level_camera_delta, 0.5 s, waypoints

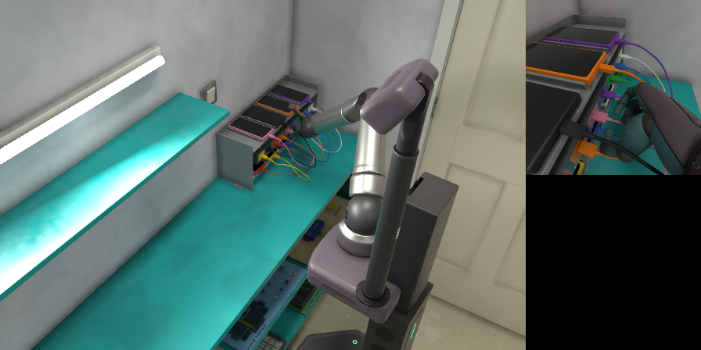R 142 1241 1741, -50 81 32, 55 1 83, 14, tips 19 26 107, 17 65 108, 6 43 74, -10 40 66, -21 39 60. Base. Camera 2165, 1 64 77, 100 -1 0

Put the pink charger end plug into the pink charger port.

R503500499500500500495t499504499i500500500m499500500r500500500l501500499 B499500498
